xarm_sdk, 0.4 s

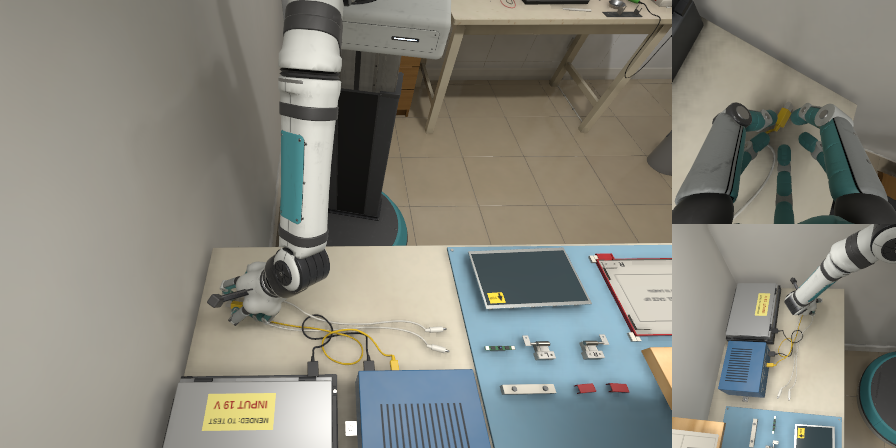R 657 -110 852, 2 -56 -83, -96 22 -17, 38, tips 0 -27 147, 26 -9 147, 16 22 147, -16 22 146, -26 -8 147. Base. Camera 878 131 1525, -55 -11 -82, -20 98 0
arm.set_servo_cartesian([657.2, -109.6, 852.2, -168.3, -32.5, -109.2])
arm.set_gripper_position(206)
arm.move_thumb(0.0, -26.7, 146.5)
arm.move_index(25.8, -8.7, 146.6)
arm.move_middle(16.3, 22.0, 146.7)
arm.move_ring(-15.8, 22.3, 146.4)
arm.move_little(-25.8, -8.4, 146.6)
base.move(0.0, 0.0, 0.0)

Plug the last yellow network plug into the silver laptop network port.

arm.set_servo_cartesian([659.3, -133.6, 829.6, -168.1, -32.8, -109.6])
arm.move_index(25.9, -8.8, 146.5)
arm.move_middle(16.3, 22.2, 146.6)
arm.move_ring(-15.9, 22.5, 146.6)
arm.move_little(-25.7, -8.8, 146.6)
